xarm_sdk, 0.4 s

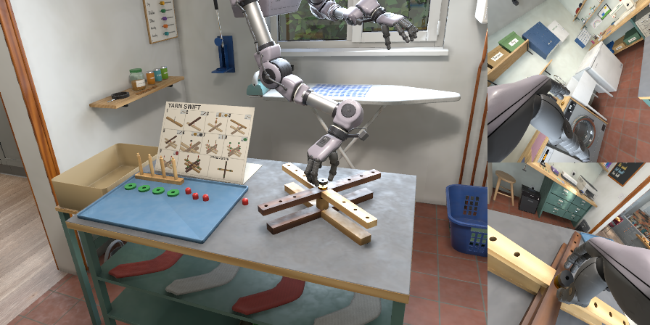R 414 -376 123, -1 -1 -100, -49 -87 2, 40, tips 15 19 124, 23 74 125, 5 74 125, -11 40 66, -27 38 60. L 419 318 436, 42 2 -91, -80 47 -36, 96, tips 15 12 123, 26 -105 124, 5 -106 125, -16 -106 122, -40 -102 103. Base. Camera 886 -1393 691, -56 72 -41, 81 58 -7
right.set_servo_cartesian([413.7, -375.8, 122.6, 179.1, 0.3, -29.5])
right.set_gripper_position(357)
right.move_thumb(14.9, 18.9, 124.1)
right.move_index(22.9, 74.3, 125.5)
right.move_middle(5.0, 74.3, 125.4)
right.move_ring(-11.3, 40.3, 65.7)
right.move_little(-27.1, 37.7, 59.7)
left.set_servo_cartesian([418.6, 317.7, 436.2, -158.2, 12.5, -115.6])
left.set_gripper_position(850)
left.move_thumb(15.0, 12.0, 123.1)
left.move_index(25.9, -105.4, 124.4)
left.move_middle(5.0, -106.2, 125.3)
left.move_ring(-16.1, -106.3, 121.7)
left.move_little(-39.7, -102.0, 103.2)
base.move(0.0, 0.0, 0.0)

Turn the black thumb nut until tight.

right.set_servo_cartesian([414.3, -375.1, 122.6, 178.8, -0.1, 18.6])
right.set_gripper_position(356)
right.move_thumb(14.9, 18.3, 124.2)
right.move_index(23.3, 74.8, 125.5)
right.move_middle(5.0, 74.1, 125.4)
right.move_ring(-11.5, 40.3, 65.8)
right.move_little(-27.1, 37.7, 59.8)
left.set_servo_cartesian([418.6, 317.5, 436.1, -158.2, 12.6, -115.6])
base.move(0.0, 0.1, 0.0)
